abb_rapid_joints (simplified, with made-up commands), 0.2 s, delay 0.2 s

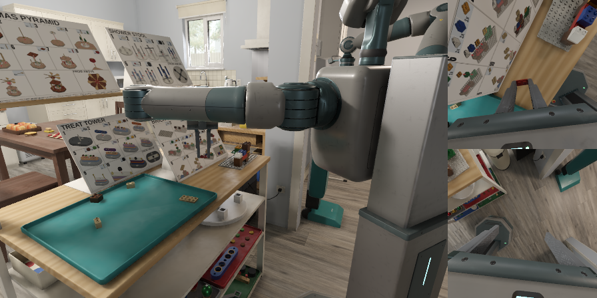R joints -15 130 21 118 126 -74 36, 460 -388 305, 0 0 -100, 0 -100 0, 128. L joints 91 55 -91 112 90 -89 36, 558 310 107, 0 0 -100, -35 -94 0, 31. Torso joints 676. Base. Camera -431 671 458, 87 -40 -30, -42 -91 -1
T_ROB_R: MoveAbsJ [-15.1,130.2,21.0,117.9,125.6,-74.2,35.7], v10, fine, tool0;
T_ROB_R: g_MoveTo 128.0;
T_ROB_L: MoveAbsJ [90.6,55.1,-91.4,111.6,89.8,-89.3,36.1], v10, fine, tool0;
T_ROB_L: g_MoveTo 31.5;
Set_torso [675.9];
Set_base [0.0,0.0,0.0];

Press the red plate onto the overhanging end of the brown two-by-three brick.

T_ROB_R: MoveAbsJ [-14.8,130.2,21.2,117.6,126.0,-74.6,35.5], v10, fine, tool0;
T_ROB_L: MoveAbsJ [92.2,39.1,-91.1,103.4,91.6,-89.9,30.8], v400, fine, tool0;
T_ROB_L: g_MoveTo 28.8;
Set_torso [671.8];
